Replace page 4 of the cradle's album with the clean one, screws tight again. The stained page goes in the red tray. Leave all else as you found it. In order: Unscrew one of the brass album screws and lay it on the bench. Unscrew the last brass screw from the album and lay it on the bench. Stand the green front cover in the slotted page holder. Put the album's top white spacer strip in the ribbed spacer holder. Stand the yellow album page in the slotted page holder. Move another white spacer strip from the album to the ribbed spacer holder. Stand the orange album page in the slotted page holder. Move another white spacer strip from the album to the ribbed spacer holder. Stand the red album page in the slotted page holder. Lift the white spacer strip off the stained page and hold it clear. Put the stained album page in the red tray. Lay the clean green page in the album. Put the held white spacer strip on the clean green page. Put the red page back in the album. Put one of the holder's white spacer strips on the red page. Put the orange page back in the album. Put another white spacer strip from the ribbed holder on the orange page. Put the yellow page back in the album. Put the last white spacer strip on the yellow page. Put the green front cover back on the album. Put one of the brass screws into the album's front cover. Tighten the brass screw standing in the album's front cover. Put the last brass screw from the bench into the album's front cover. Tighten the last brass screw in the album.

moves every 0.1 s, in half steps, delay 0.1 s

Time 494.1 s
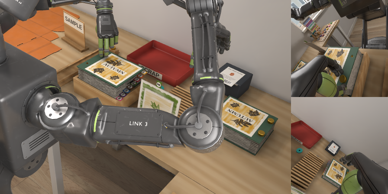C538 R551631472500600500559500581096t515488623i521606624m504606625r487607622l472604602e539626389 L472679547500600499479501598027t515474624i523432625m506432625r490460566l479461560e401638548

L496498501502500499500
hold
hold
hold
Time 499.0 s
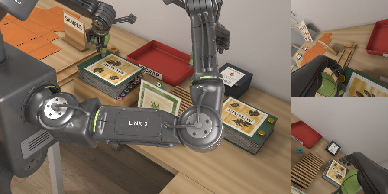C538 R550631472500600500559500581096t515488623i521606624m504606625r487607622l472604602e539626389 L472679546500600500503500400026t516473624i524433625m506433625r490457556l478458551e401608540

L497498500500602500500
L496498501502602499500t500499500e411518528
L496498501500602497500r500500501
L496498501499598498500t501500500l500500501e425528519
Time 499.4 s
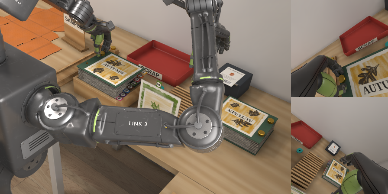C538 R550631472500600500559500581096t515488623i521606624m504606625r487607622l472604602e539626389 L471679546500600501440500420025t515473624i524433625m506433625r490457556l478458551e382611546

L498498501499588498500t500501500r500502503l500500502e444518511
L498498501499578498500m500499500l500500503
L498498501500574500500r500502506l501502505
L500498503502572499500l500501503e486556517
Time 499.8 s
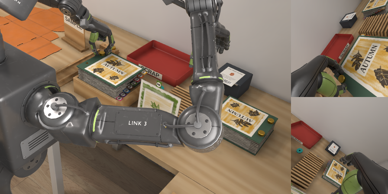C538 R550631472500600500559500581096t515488623i521606624m504606625r487607622l472604602e539626389 L471679546500600500404500472026t516474624i524433625m506433625r490459559l478458553e373616549

L500498503502572499500i500499500r500500504e494580521
L497498503500574500500r500499503l500500502e510596521
L495498504500584500500r500500502
L497500503500592500500r500500502
